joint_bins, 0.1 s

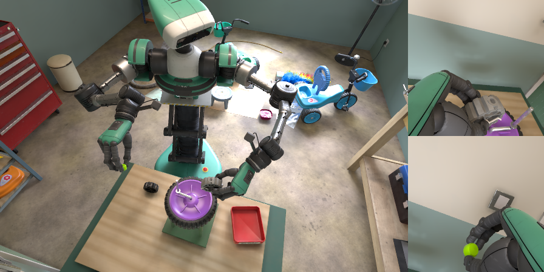R joints 87 34 -57 102 -156 85 -106, 642 -113 446, 57 11 -81, 79 -33 51, 15, tips 15 31 124, 24 61 125, 6 60 125, -10 44 56, -22 42 51. L joints 95 55 -82 78 123 -46 24, 634 172 349, -8 -79 -61, -100 8 2, 19, tips 16 -29 125, 23 -64 125, 6 -63 125, -10 -43 56, -22 -42 51. Torso joints 258. Base. Camera 972 137 1018, -63 -2 -78, -7 100 3

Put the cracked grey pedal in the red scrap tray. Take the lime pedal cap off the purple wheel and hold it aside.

129 129 127 128 129 128 129 0 128 128 128 128 128 128 128 128 128 128 128 128 128 128 128 125 133 127 126 125 130 125 11 128 128 128 128 128 128 128 128 128 128 128 128 128 128 128 128 128 128 128
